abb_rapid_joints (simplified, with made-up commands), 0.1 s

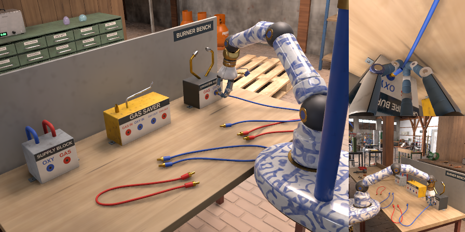R joints 31 53 17 63 -7 60 -126, 644 -213 58, 14 8 -99, -30 95 3, 3, tips 0 -18 148, 5 1 149, -5 2 149. Torso joints 487. Base. Camera -431 975 743, 70 -57 -44, -65 -75 -6
MoveAbsJ [31.4,52.8,16.6,62.5,-7.0,60.1,-126.2], v10, fine, tool0;
g_MoveTo 3.2;
Set_thumb [0.0,-18.0,147.6];
Set_index [5.1,1.3,148.7];
Set_middle [-5.2,2.2,149.1];
Set_torso [487.0];
Set_base [0.0,0.0,0.0];

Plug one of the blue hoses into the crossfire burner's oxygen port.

MoveAbsJ [32.2,52.1,17.4,64.5,-6.4,56.5,-126.9], v80, fine, tool0;
g_MoveTo 26.7;
Set_thumb [0.0,6.0,134.6];
Set_index [-25.9,-14.7,123.2];
Set_middle [25.9,-14.8,122.6];
